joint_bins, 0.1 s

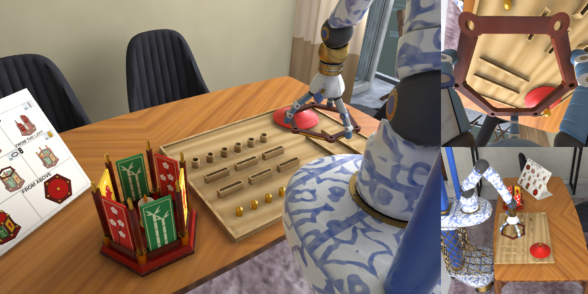R joints 43 33 18 120 -21 29 -9, 412 -187 875, 1 -1 -100, 100 0 1, 142, tips 0 -96 137, 83 48 137, -83 47 138. Torso joints 563. Base. Camera -162 483 1366, 71 -42 -57, -52 -86 -1

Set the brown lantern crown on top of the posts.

119 120 130 134 131 129 137 255 128 128 128 128 128 128 128 128 128 128 128 128 128
